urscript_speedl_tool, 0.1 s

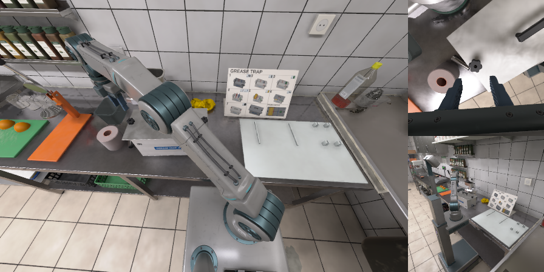R -363 411 459, 0 100 0, 87 0 -48, 46. Base. Head 3 54. Camera 706, 0 81 58, 100 0 0

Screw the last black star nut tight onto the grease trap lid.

speedl(in_tool([0.000, 0.000, -0.004, 0.00, 0.00, 0.00]), a=5)
rq_move(148)
set_base([0.000, 0.000, 0.00])
set_head([0.00, 0.00])
